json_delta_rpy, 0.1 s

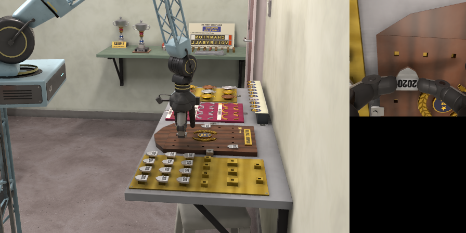R 607 229 56, 1 5 -100, 18 98 5, 29, tips 0 -28 158, 30 102 172, 0 24 160, -30 102 173. Base. Camera 469 -1407 651, 6 95 -30, 100 -7 0

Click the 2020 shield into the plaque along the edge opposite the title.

{"arm": {"position": {"x": -6.1, "y": 10.9, "z": -3.0}, "rotation": {"roll": 0.2, "pitch": -0.1, "yaw": 0.3}, "grip": 0.10}}
